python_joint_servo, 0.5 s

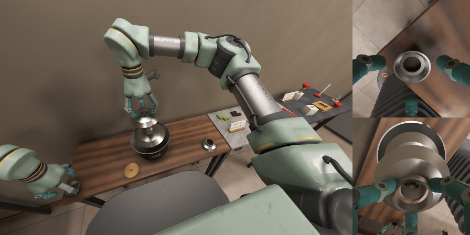R joints 104 13 -86 91 -117 120 39, 475 -3 286, 0 0 -100, -100 0 0, 46, tips 0 -30 146, 28 17 146, -27 16 146. L joints 72 73 -89 123 -132 95 12, 367 366 57, 0 0 -100, 98 -18 0, 74, tips 0 45 147, 39 -22 146, -39 -22 147. Torso joints 391. Base. Camera 103 -22 607, 66 -21 -72, -30 -95 0
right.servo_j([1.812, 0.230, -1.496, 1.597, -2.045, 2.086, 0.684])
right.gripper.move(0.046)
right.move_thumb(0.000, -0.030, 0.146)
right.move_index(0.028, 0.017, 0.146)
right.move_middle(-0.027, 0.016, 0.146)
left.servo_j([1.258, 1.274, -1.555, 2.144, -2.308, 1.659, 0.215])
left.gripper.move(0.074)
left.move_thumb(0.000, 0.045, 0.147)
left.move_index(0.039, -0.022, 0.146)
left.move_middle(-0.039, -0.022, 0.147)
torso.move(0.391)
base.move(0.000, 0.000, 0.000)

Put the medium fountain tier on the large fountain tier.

right.servo_j([1.714, 0.240, -1.523, 1.647, -2.098, 2.011, 0.751])
right.gripper.move(0.031)
right.move_thumb(0.000, -0.012, 0.139)
right.move_index(0.005, 0.003, 0.136)
right.move_middle(-0.005, 0.002, 0.136)
left.move_index(0.039, -0.023, 0.146)
